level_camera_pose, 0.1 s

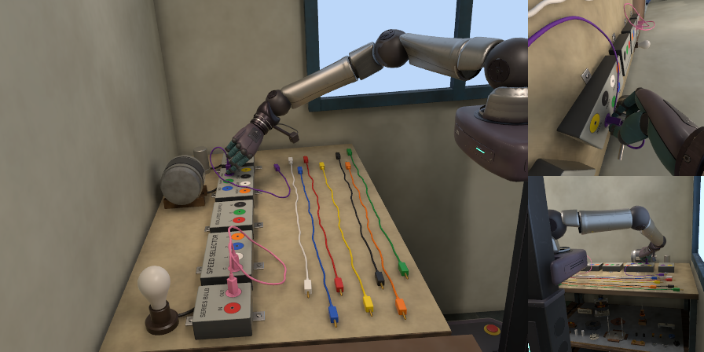R -136 520 1268, -71 70 7, -10 -1 -99, 3, tips 12 35 123, 15 61 127, 7 45 63, -10 43 56, -22 41 51. Base. Camera 580, -3 40 92, 100 8 0
R466630567429570507490499401003t500500500i500500500m500500500r500500500l500500500 B500500500

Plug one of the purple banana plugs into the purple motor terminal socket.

R466630567429570507490499401010t501494500i499505499m500500502r500499502l500499501
